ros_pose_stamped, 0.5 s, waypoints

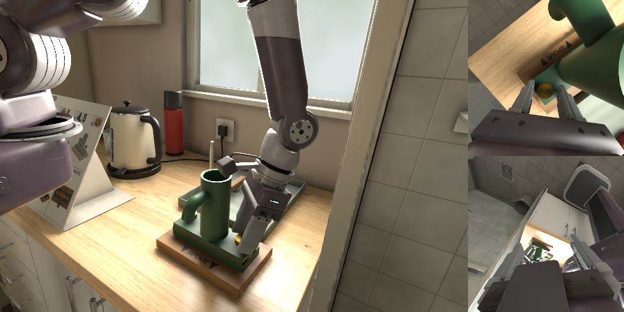R 342 -111 324, 3 43 -90, -80 -53 -28, 94. L 322 388 72, -23 -20 -95, -67 74 0, 46. Base. Camera 493 44 375, -47 81 -35, 85 52 6
right_pose: {position: {x: 0.3422, y: -0.1110, z: 0.3236}, orientation: {x: -0.870, y: 0.440, z: 0.087, w: 0.205}}
right_gripper: {position: 0.0940}
left_pose: {position: {x: 0.3222, y: 0.3876, z: 0.0723}, orientation: {x: 0.353, y: -0.923, z: 0.055, w: 0.144}}
left_gripper: {position: 0.0461}
base: {forward: 0.0000, left: 0.0000, turn_left: 0.000}

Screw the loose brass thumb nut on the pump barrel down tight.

right_pose: {position: {x: 0.3425, y: -0.1120, z: 0.3234}, orientation: {x: -0.870, y: 0.440, z: 0.087, w: 0.206}}
left_pose: {position: {x: 0.3238, y: 0.3843, z: 0.0720}, orientation: {x: -0.139, y: -0.978, z: -0.023, w: 0.154}}
left_gripper: {position: 0.0221}
base: {forward: 0.0001, left: 0.0001, turn_left: 0.000}
